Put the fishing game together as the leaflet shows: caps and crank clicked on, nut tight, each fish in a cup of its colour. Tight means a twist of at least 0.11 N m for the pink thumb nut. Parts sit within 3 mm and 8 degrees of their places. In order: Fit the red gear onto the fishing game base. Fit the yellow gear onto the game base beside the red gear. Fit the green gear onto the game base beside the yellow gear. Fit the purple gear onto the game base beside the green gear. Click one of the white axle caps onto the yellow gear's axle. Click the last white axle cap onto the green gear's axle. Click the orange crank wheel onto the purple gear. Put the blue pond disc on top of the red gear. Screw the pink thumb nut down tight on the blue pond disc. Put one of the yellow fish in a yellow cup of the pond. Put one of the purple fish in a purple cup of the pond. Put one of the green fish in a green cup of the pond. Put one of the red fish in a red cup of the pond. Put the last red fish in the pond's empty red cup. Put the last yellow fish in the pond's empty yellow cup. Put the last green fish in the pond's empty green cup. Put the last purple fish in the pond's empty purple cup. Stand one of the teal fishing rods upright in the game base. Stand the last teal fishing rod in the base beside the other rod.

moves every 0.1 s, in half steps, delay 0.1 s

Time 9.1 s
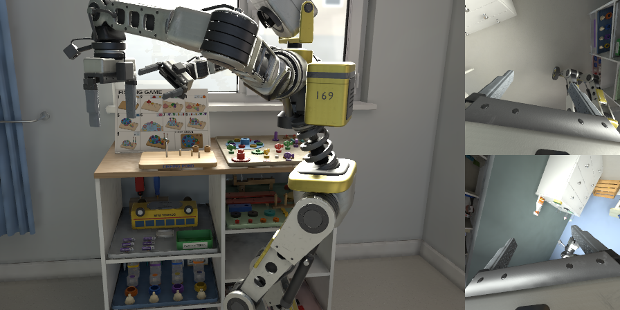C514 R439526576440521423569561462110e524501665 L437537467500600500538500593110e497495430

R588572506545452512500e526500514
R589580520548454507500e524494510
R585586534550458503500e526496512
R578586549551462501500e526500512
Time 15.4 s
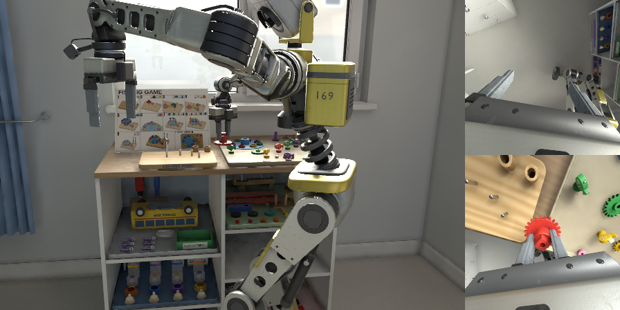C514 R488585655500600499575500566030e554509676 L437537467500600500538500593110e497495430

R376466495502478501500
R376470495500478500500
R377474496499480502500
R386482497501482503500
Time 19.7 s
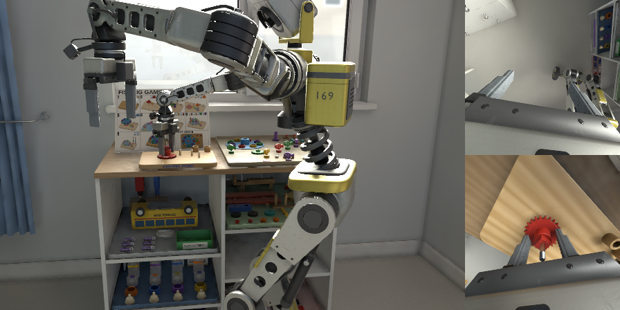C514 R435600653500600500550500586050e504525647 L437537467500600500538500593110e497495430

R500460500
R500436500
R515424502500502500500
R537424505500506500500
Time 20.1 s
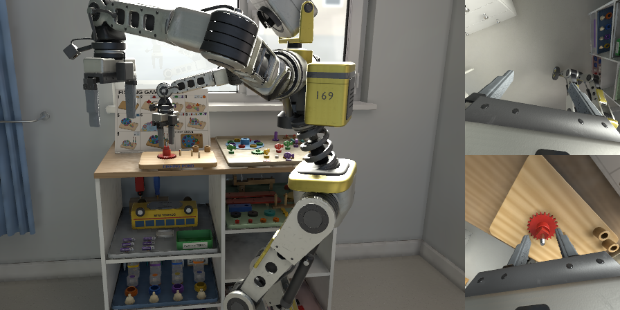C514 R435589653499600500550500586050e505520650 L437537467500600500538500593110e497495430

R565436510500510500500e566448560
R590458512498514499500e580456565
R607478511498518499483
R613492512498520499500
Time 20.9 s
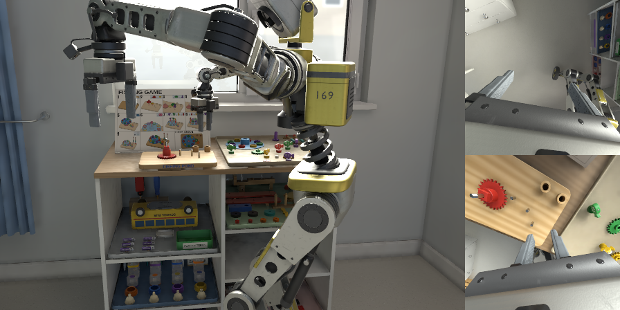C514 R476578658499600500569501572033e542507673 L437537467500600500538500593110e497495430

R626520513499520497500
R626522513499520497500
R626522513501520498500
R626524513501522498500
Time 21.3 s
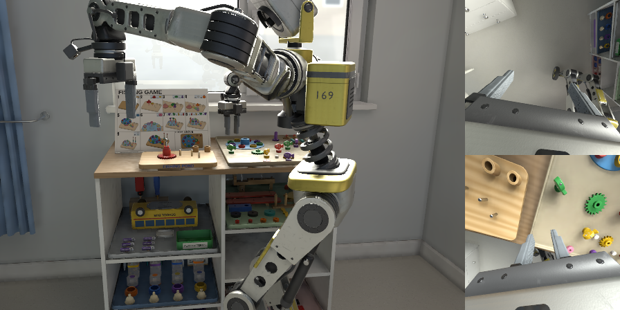C514 R503582661499600500579501561033e569512676 L437537467500600500538500593110e497495430

R626524513498520499500e632534451
R626522513498520499500e632536437
R620524512500520500500e622534423
R617528513501520498500
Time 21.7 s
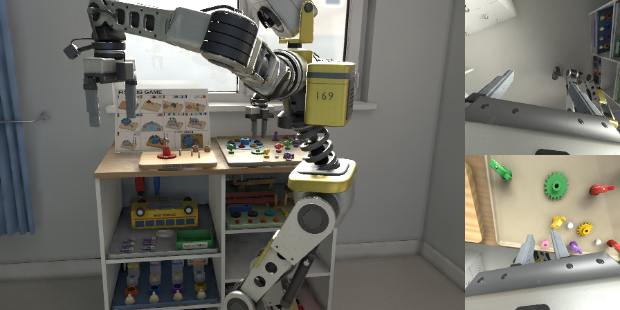C514 R531587664499600500588501547033e599519666 L437537467500600500538500593110e497496430

R607530511499518497500
R598534510499516497500e570504423
R579538510501512498500e548504438
R555542506500508500500
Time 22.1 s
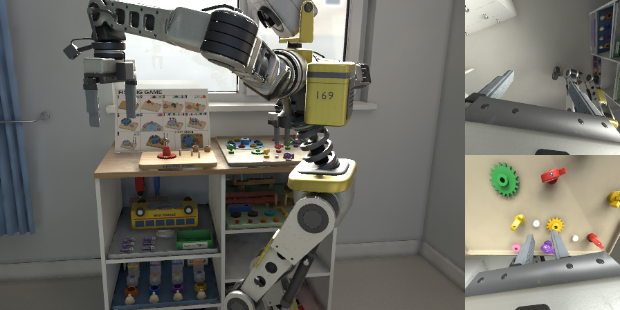C514 R554594666500600500593500535033e620522648 L437537467500600500538500593110e497495430

R531538503500506500500
R513528501
R504518500
hold
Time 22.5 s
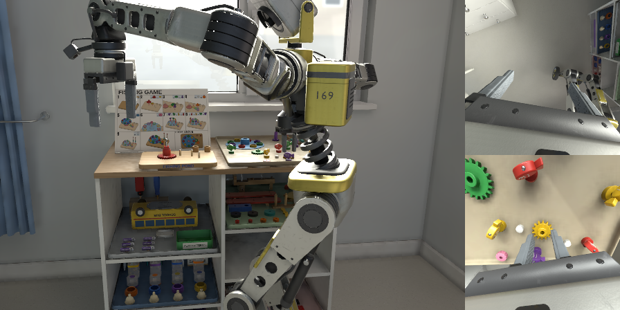C514 R560601667500600500595500532033e623522643 L437537467500600500538500593110e497495430

hold
hold
R497508501
R497516501
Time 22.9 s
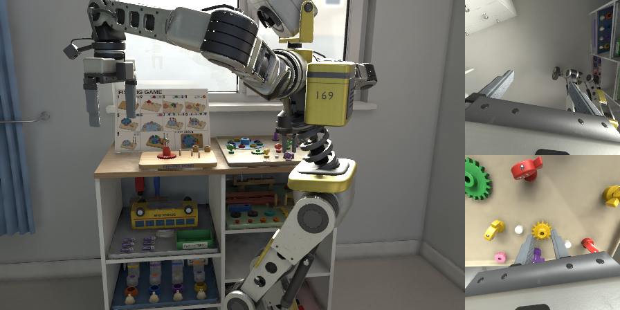C514 R560602667500600500595500532033e623522643 L437537467500600500538500593110e497495430

R499516502
R500514500
hold
hold
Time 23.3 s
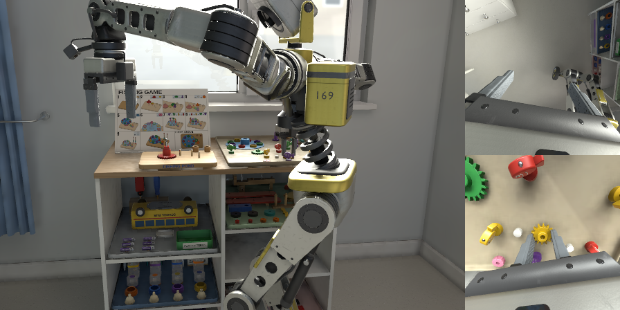C514 R559605667500600500595500532033e622522645 L437537467500600500538500593110e497495430

hold
R500500500500500500467
hold
hold
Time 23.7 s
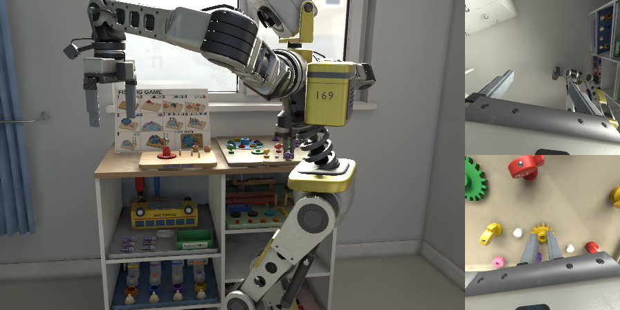C514 R559605667500600500595500532019e622522645 L437537467500600500538500593110e497495430

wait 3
R500488500e504504493
R497472501500498500500e505502492
R487452499500494500500e501496498
R471438498500488500500e490494512
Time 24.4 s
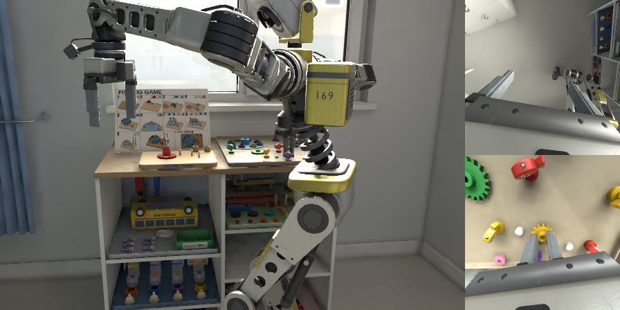C514 R559602667500600500594500533018e623523644 L437537467500600500538500593110e497495430

R438444497500476500500e468496544
R409458495500466500500e440500573
R393472494500460500500
R388480493500458500500
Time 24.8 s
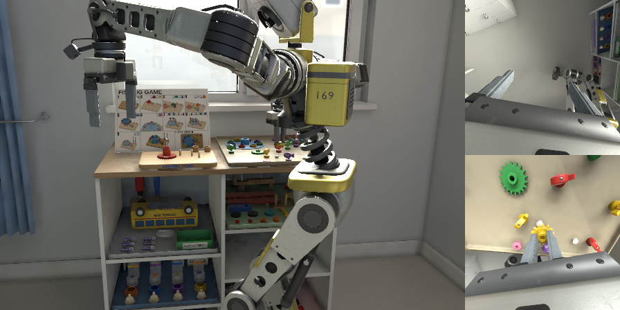C514 R546591666500600500587500549018e616522652 L437537467500600500538500593110e497495430

R382484492500456500500
R378488491500454500500
R375490492499452502500
R374492494499452502500
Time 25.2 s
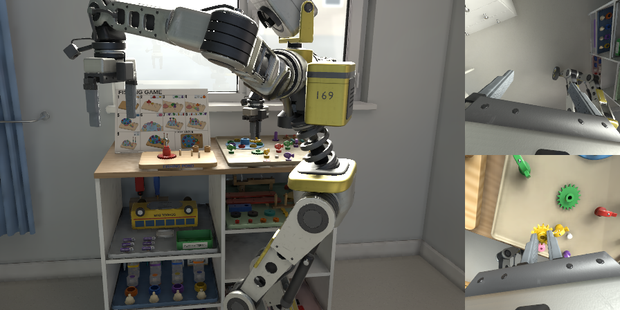C514 R521587664501600500566499575018e591516670 L437537467500600500538500593110e497495430

R372494493500450500500
R370496492502450501500e366474510
R370496492501450503500e366478496
R372496493499450502500e373488484
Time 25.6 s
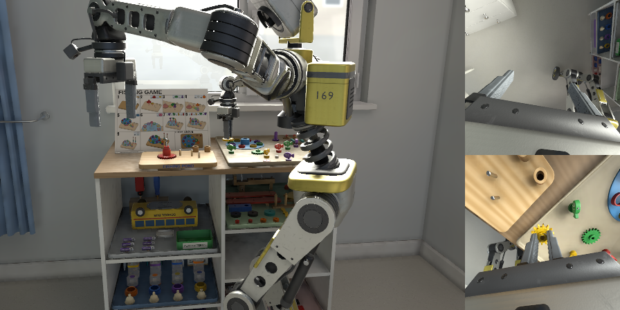C514 R493586663501600500534500594018e560511676 L437537467500600500538500593110e497495430

R378500491499452502500e379496474
R381504494501456503500e389506466
R390510494502458501500
R403518493502462501500
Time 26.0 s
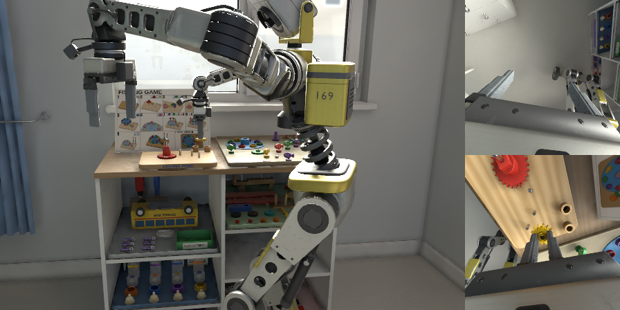C514 R465586661500600499499501600018e533510671 L437537467500600500538500593110e497496430

R427526496501472503500
R451534500501480503500
R476532501
R493524503500498500500
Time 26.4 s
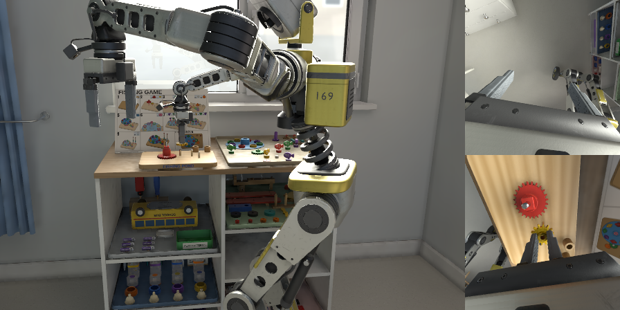C514 R448591659500600499476501597018e517515662 L437537467500600500538500593110e497496430

R501512503
hold
hold
hold
hold
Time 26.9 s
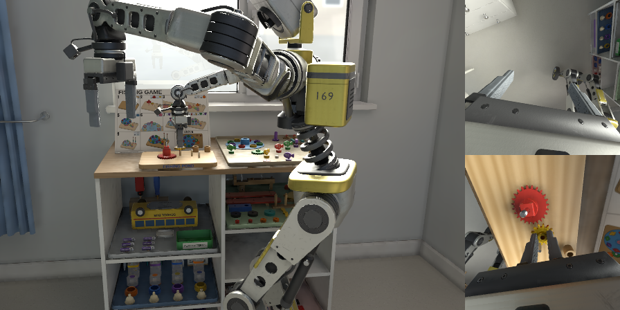C514 R447594659500600499475501597018e516517661 L437537467500600500538500593110e497496430

R502500501
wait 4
R500502500503500499500
R500504500
R500510500
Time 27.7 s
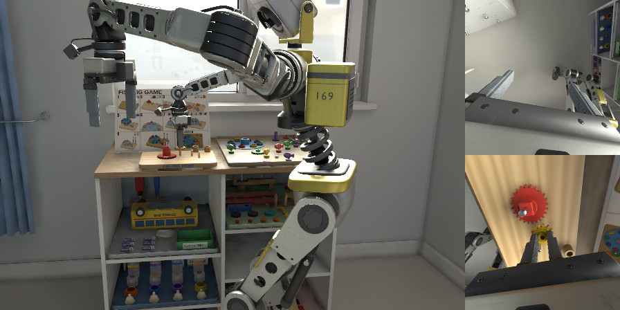C514 R448595660500600501475499597018e516517661 L437537467500600500538500593110e497496430

R500518500
R500524500
R500524500
R500522500
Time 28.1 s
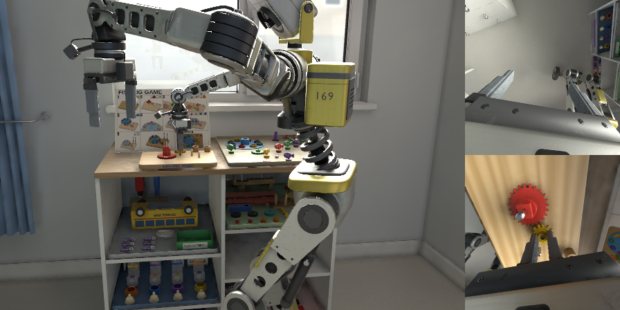C514 R448599660500600501475500597018e515519660 L437537467500600500538500593110e497496430

R500516500
R500510500
hold
hold
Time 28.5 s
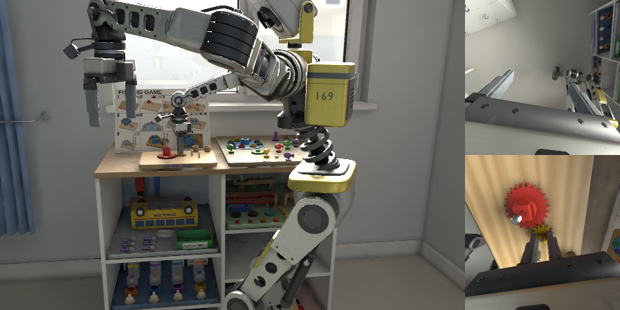C514 R448602660500600501475500597018e515521659 L437537467500600500538500593110e497496430

R500502500500498500516
hold
hold
hold
R502492501
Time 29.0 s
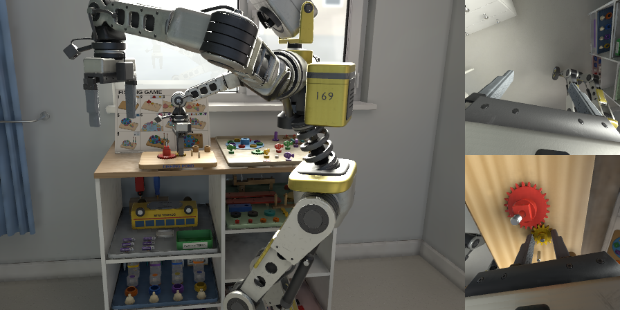C514 R448602660500600500474500597034e515521659 L437537467500600500538500593110e497496430

R503478502500502500500
R522466507500504500500
R553462517500508500500
R583466529500514500500
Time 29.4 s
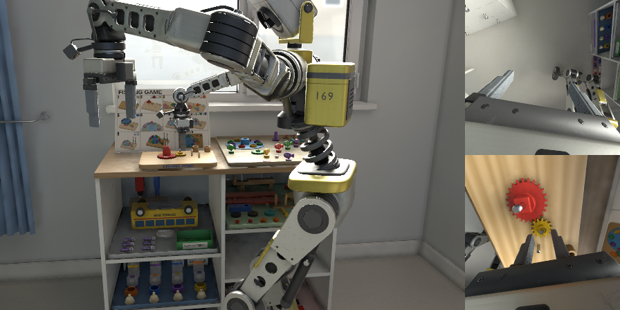C514 R451597661500600501476499597034e517519662 L437537467500600500538500593110e497496430

R605476536498518499500
R619486540498518499500
R627494542500520500500e626488537
R630498544500520500500e629492524
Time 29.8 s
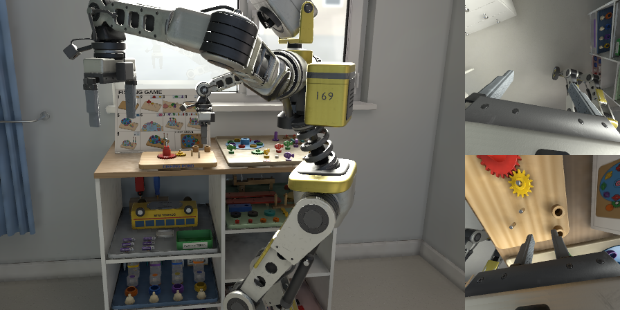C514 R475592669500600501489499599034e539513673 L437537467500600500538500593110e497496430

R630500544498520499500e630500511
R629502543498520499500e629508498
R627504542499520497500
R619510540499520497500
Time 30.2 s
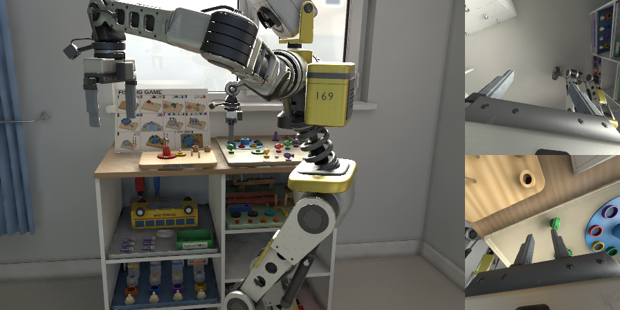C514 R503592679499600500504500600034e568513676 L437537467500600500538500593110e497496430

R610516536500518500500
R592524530500514500500
R571534523499510497500
R543536515499506497500
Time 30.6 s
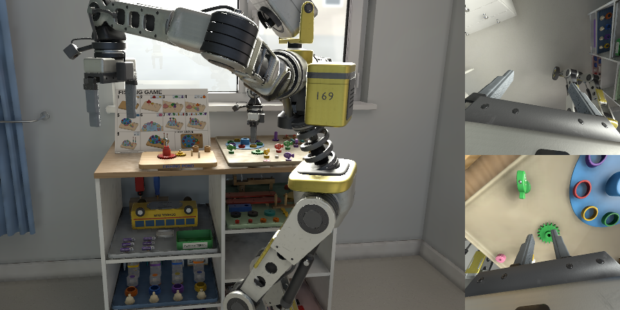C514 R525596686499600500517500599034e590517670 L437537467500600500538500593110e497496430

R517530506500504500500
R505520503
hold
hold
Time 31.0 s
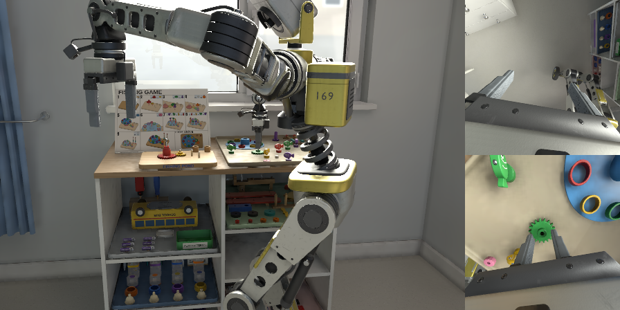C514 R529602687500600500519500598034e593517669 L437537467500600500538500593110e497496430

hold
hold
R498500499
R497500498
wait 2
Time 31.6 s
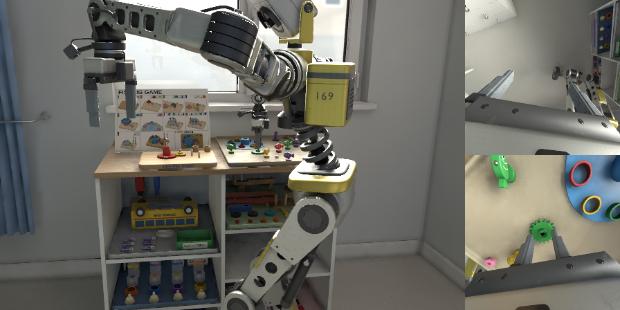C514 R529602687500600500519500598034e592517670 L437537467500600500538500593110e497496430

hold
R500508500
R500516500
R500518500
R500514500
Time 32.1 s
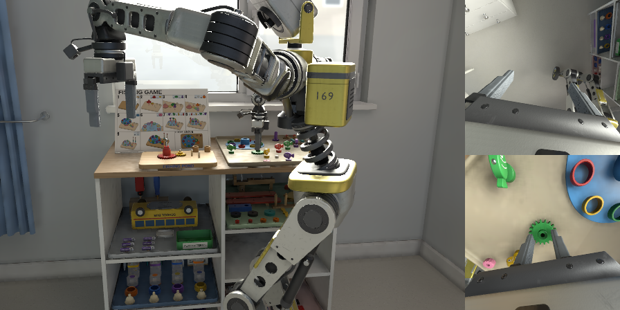C514 R529603687500600500519500598034e591517670 L437537467500600500538500593110e497496430

R500508500
hold
hold
R500500500500500500466
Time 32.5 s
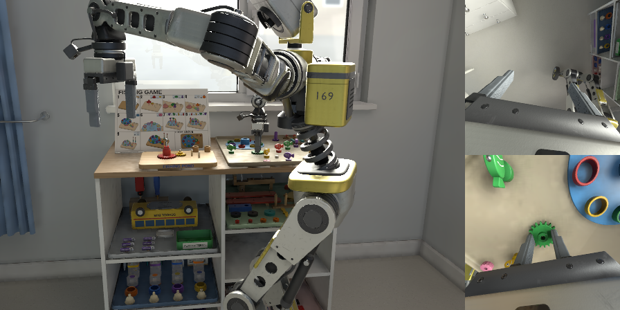C514 R529605687500600500519500598034e590517670 L437537467500600500538500593110e497496430

hold
hold
hold
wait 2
R500486500
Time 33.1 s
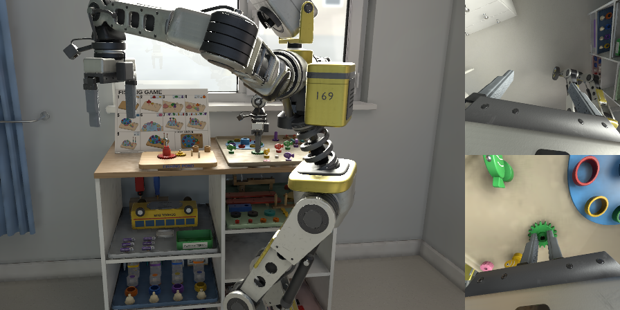C514 R529605687500600500519500598019e590517670 L437537467500600500538500593110e497496430

R497472498
R479454492500498500500
R459442483500494500500
R431448471500492500500
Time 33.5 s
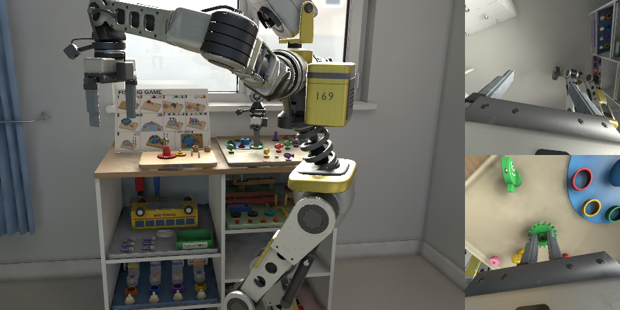C514 R526598686500600500518500598019e592517670 L437537467500600500538500593110e497496430

R409460461500490500500
R393472456500488500500
R387478455500488500500e389478522
R383484452500488500500e381476512
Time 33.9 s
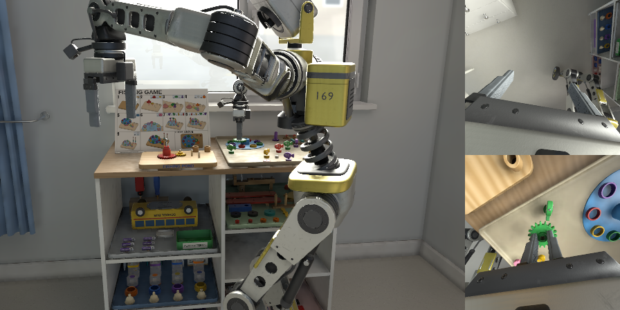C514 R505590677500600500510500600019e577515675 L437537467500600500538500593110e497496430

R382486451500488500500e377482503
R384490451500488500500e382488492
R388494453499488502500
R396502456499490502500
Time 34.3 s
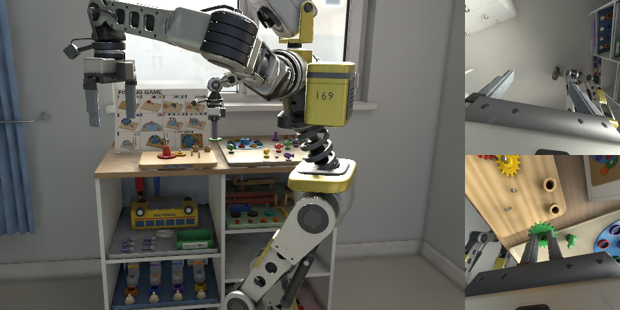C514 R480587666501600500501500600019e551511675 L437537467500600500538500593110e497496430

R407510460499490502500
R428522471501492503500
R451530481501494503500
R476530490
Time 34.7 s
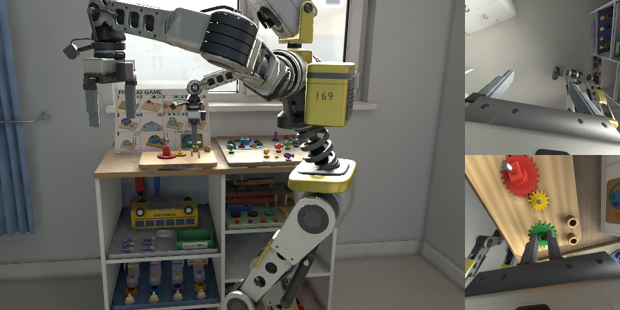C514 R461590659500600500494500600019e530512669 L437537467500600500538500593110e497496430

R492524497
hold
R502504501
hold
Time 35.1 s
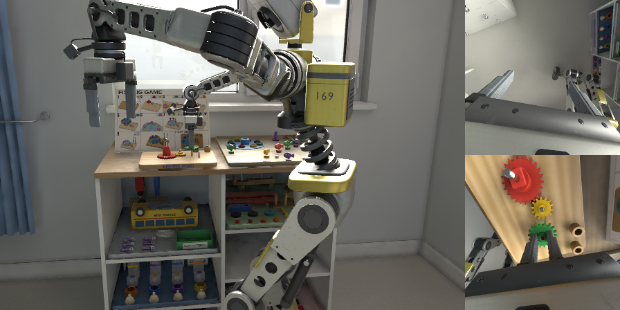C514 R459594658499600500493500600019e527515668 L437537467500600500538500593110e497496430

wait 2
R500500500501502498500
R500502500
R500504500
R502510501
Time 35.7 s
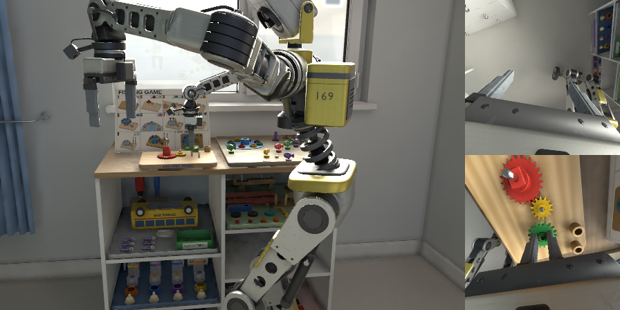C514 R459595658500600500494500600019e526515667 L437537467500600500538500593110e497496430

R500518500
R500524500
R500524500
R500522500
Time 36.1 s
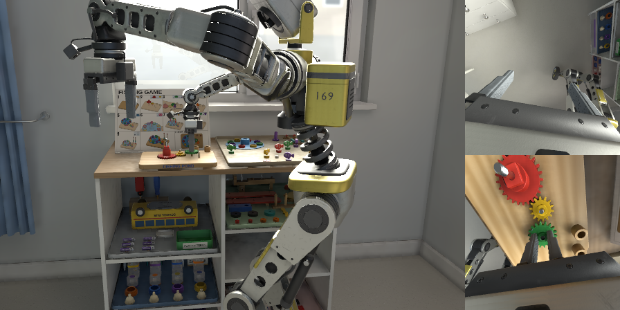C514 R459599658500600500494500600019e526517667 L437537467500600500538500593110e497496430

R500514500
R500508500
R500504500
hold
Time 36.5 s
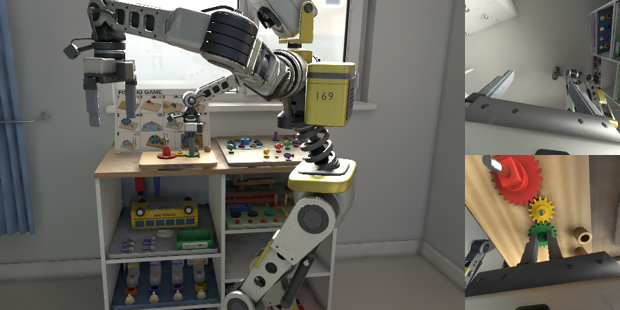C514 R459602658500600500494500600019e525518667 L437537467500600500538500593110e497496430

hold
R500500500500500500515
hold
hold
hold
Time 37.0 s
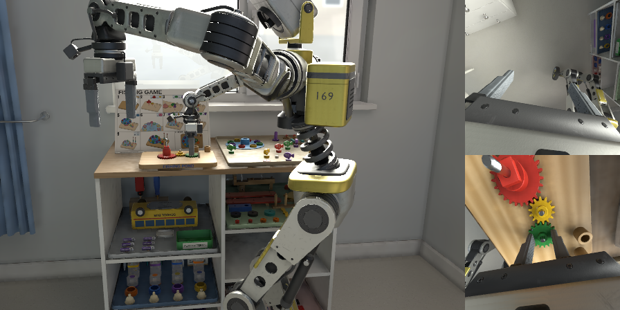C514 R459602658500600500494500600034e525518667 L437537467500600500538500593110e497496430

R500494500
R502482501
R513470513500506500500
R533460530503516499500
R553460550506526502500e561470527
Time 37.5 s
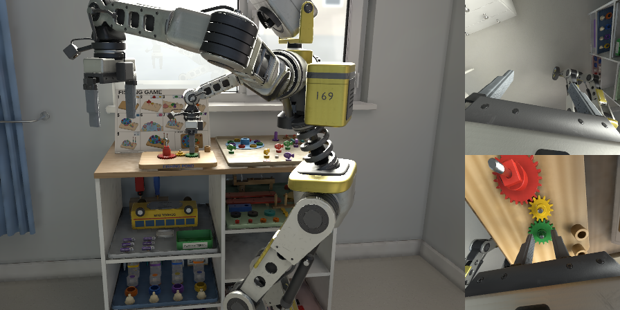C514 R460598659500600500496500600034e527517668 L437537467500600500538500593110e497496430

R572468566508534503500e576472529
R584476577509538501496
R588484582509540501500
R591488584508542503500
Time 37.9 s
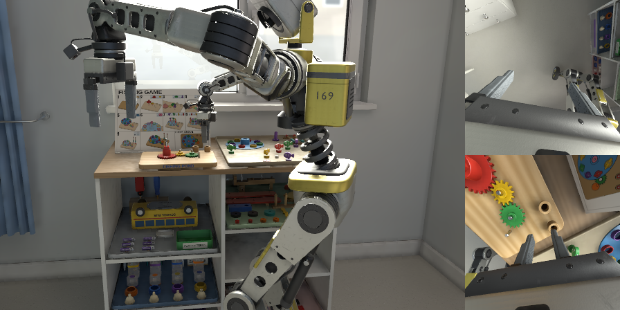C514 R475591673499600506520494598029e543511674 L437537467500600500538500593110e497496430

R595490586508544505500
R595490589510544506500
R594490587510544506500
R595490586510542506500
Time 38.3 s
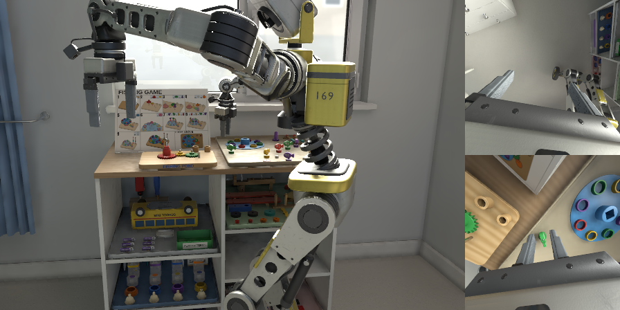C514 R496588692498599513551490585030e565512676 L437537467500600500538500593110e497496430

R595492586510542506500
R595492589509544508500
R595490589509544508500
R595490586509542508500
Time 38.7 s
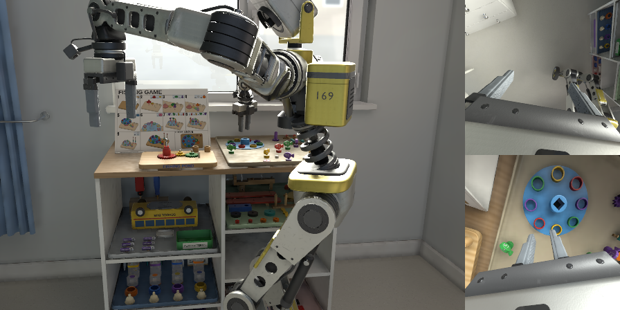C514 R517586711498598520577488563030e582515673 L437537467500600500538500593110e497496430

R593492585510542511500
R590496585510540511500
R587498583510538511500e522508488
R579502578509536513500e513510491
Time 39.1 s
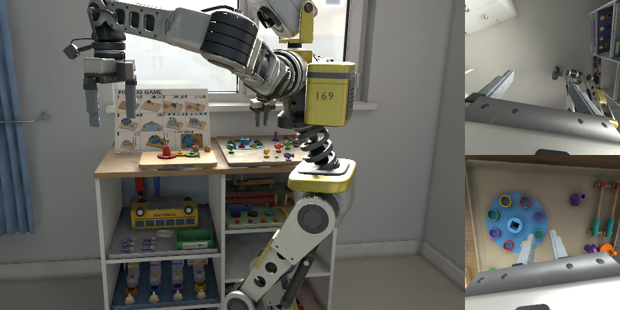C514 R537585730498596527593492535030e592516670 L437537467500600500538500593110e497496430

R572510574507532511500e502506497
R558520562506524509500
R537530547506516506500
R520530532503510502500
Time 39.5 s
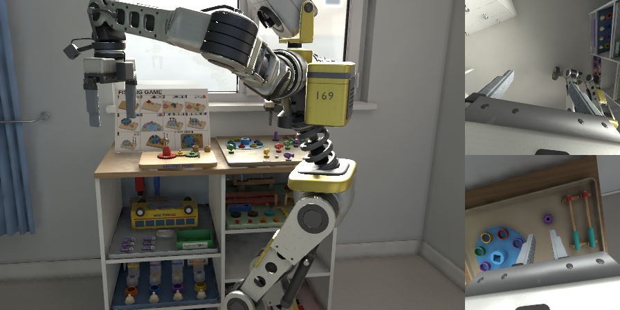C514 R553587746497595533599499511030e593518669 L437537467500600500538500593110e497496430

R507524519
R500516507
hold
hold
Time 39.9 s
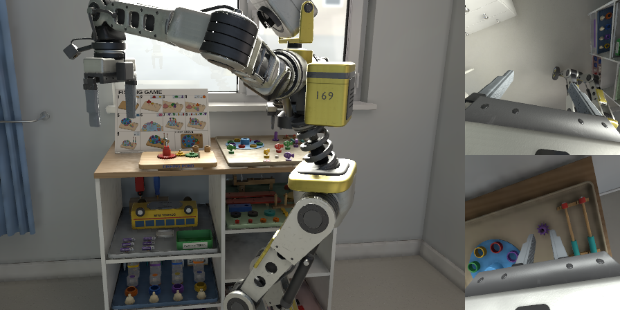C514 R555592751498594534600500507030e588517671 L437537467500600500538500593110e497496430

hold
R498510503
R497520508
R500532512
